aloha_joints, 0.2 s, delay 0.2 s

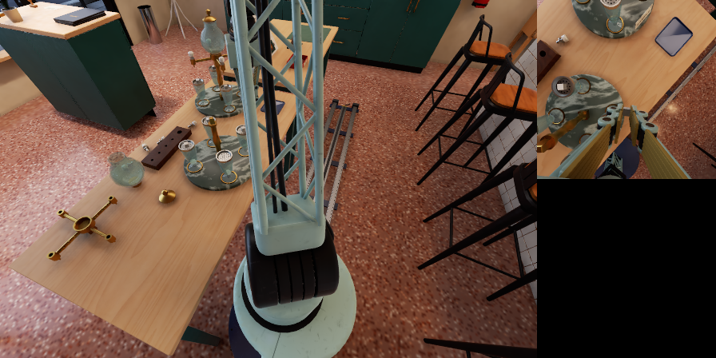R joints 58 26 115 -1 37 -1, 379 -566 222, 0 -3 -100, -82 -57 2, 15. Torso joints 54. Base. Camera 9 140 727, 24 -58 -78, -93 -38 0
[1.011, 0.452, 2.010, -0.024, 0.651, -0.025, 0.08, 0.054, 0.000, 0.000, 0.000]

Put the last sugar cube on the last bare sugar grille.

[0.907, 0.355, 2.210, 0.004, 0.572, -0.068, 0.05, 0.054, 0.000, 0.000, 0.000]
